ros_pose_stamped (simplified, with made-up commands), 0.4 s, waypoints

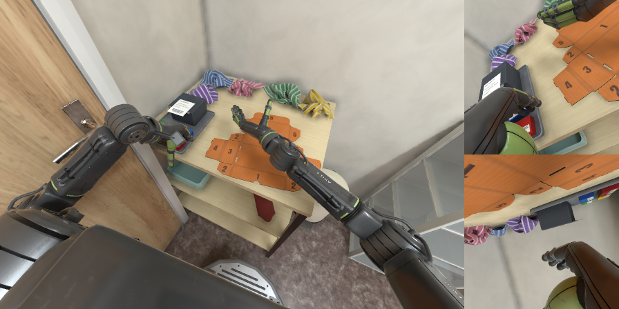R 601 136 955, 89 27 37, -7 88 -48, 96, tips 15 -12 123, 21 106 124, 4 106 125, -13 107 122, -28 104 102. L 385 313 888, 0 0 -100, -100 0 0, 96, tips 15 12 123, 21 -106 124, 4 -106 125, -13 -107 122, -28 -104 102. Base. Camera 93 28 1334, 59 22 -78, 35 -94 0
right_pose: {position: {x: 0.6012, y: 0.1356, z: 0.9550}, orientation: {x: -0.227, y: 0.515, z: -0.102, w: 0.820}}
right_gripper: {position: 0.0960}
right_thumb: {thumb_x: 0.0150, thumb_y: -0.0120, thumb_z: 0.1231}
right_index: {index_x: 0.0211, index_y: 0.1057, index_z: 0.1242}
right_middle: {middle_x: 0.0040, middle_y: 0.1063, middle_z: 0.1253}
right_ring: {ring_x: -0.0125, ring_y: 0.1067, ring_z: 0.1216}
right_little: {little_x: -0.0281, little_y: 0.1044, little_z: 0.1022}
left_pose: {position: {x: 0.3855, y: 0.3132, z: 0.8884}, orientation: {x: 0.707, y: -0.707, z: 0.000, w: 0.001}}
left_gripper: {position: 0.0960}
left_thumb: {thumb_x: 0.0150, thumb_y: 0.0120, thumb_z: 0.1231}
left_index: {index_x: 0.0211, index_y: -0.1056, index_z: 0.1242}
left_middle: {middle_x: 0.0040, middle_y: -0.1062, middle_z: 0.1253}
left_ring: {ring_x: -0.0126, ring_y: -0.1069, ring_z: 0.1215}
left_little: {little_x: -0.0282, little_y: -0.1044, little_z: 0.1022}
base: {forward: 0.0000, left: 0.0000, turn_left: 0.000}

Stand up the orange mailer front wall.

right_pose: {position: {x: 0.6121, y: 0.1194, z: 0.8591}, orientation: {x: -0.085, y: 0.797, z: -0.039, w: 0.597}}
right_thumb: {thumb_x: 0.0149, thumb_y: -0.0120, thumb_z: 0.1231}
left_pose: {position: {x: 0.3855, y: 0.3131, z: 0.8887}, orientation: {x: 0.707, y: -0.707, z: 0.000, w: 0.002}}
base: {forward: 0.0001, left: 0.0000, turn_left: 0.000}
